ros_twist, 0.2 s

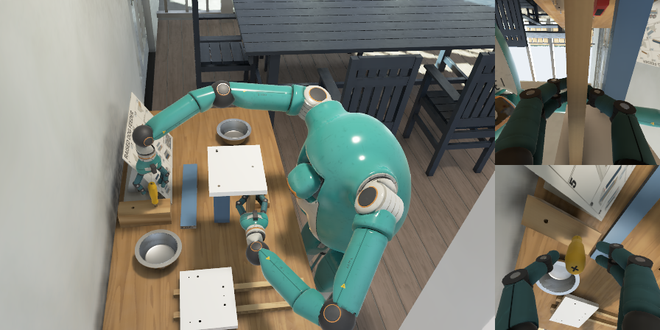R 629 -215 176, 0 0 -100, -93 -38 1, 55, tips 0 -36 146, 12 36 147, -12 36 147. L 312 -37 232, -19 -98 -2, 98 -19 3, 11, tips 0 14 145, 12 -14 146, -12 -13 146. Base. Camera 619 884 1283, -22 -70 -68, -96 27 4

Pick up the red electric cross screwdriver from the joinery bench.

right_twist: {linear: {x: -0.002, y: 0.002, z: 0.097}, angular: {x: 0.00, y: 0.00, z: 0.00}}
right_gripper: {position: 0.055}
right_thumb: {thumb_x: 0.000, thumb_y: 0.000, thumb_z: 0.000}
right_index: {index_x: 0.000, index_y: 0.000, index_z: 0.000}
right_middle: {middle_x: 0.000, middle_y: 0.000, middle_z: 0.000}
left_twist: {linear: {x: 0.000, y: 0.000, z: 0.000}, angular: {x: 0.00, y: 0.00, z: 0.00}}
left_gripper: {position: 0.000}
left_thumb: {thumb_x: 0.000, thumb_y: 0.000, thumb_z: 0.000}
left_index: {index_x: 0.000, index_y: 0.000, index_z: 0.000}
left_middle: {middle_x: 0.000, middle_y: 0.000, middle_z: 0.000}
cmd_vel: {linear: {x: 0.000, y: 0.000}, angular: {z: 0.00}}
